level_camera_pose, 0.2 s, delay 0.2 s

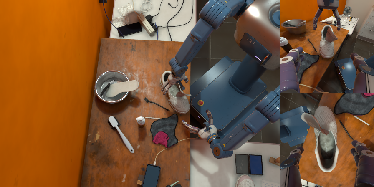R 151 1433 591, 2 100 -4, -90 0 -44, 126, tips 0 -72 146, 12 71 147, -12 71 147. L 249 1409 401, -39 47 80, 90 0 44, 125, tips 0 71 146, 12 -71 147, -12 -70 147. Camera 1576, -3 93 36, 100 3 0
R538858398502600496410500456126t500500500i500500500m500500500 L562852350461547580590500544125t500500500i500500500m500500500

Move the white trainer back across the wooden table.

R538861397502600496410500457126i500500499 L562852350461547580590500544124
